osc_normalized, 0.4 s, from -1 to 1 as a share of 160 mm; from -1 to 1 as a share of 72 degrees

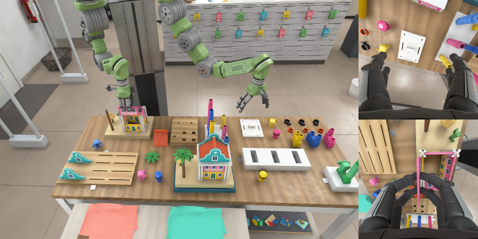R 332 -116 214, 8 -3 -100, -96 26 -8, 0, tips 19 -5 146, 18 9 146, -18 8 146, -18 -6 146. L 463 538 202, 0 0 -100, 0 -100 0, 126, tips 18 74 147, 18 -74 147, -18 -74 147, -18 74 147. Base. Camera 1311 1 986, -73 12 -68, 20 98 -4

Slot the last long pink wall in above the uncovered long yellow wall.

[-0.029, 0.013, -0.012, 0.002, 0.001, 0.000, 1.00, 0.000, 0.000, 0.000, 0.000, 0.000, 0.000, 0.000, 0.000, 0.000, 0.000, 0.000, 0.000, 0.003, 0.000, -0.001, 0.000, 0.000, 0.000, -1.00, 0.000, 0.000, 0.000, 0.000, 0.000, 0.000, 0.000, 0.000, 0.000, 0.000, 0.000, 0.000, 0.000, 0.000, 0.000]
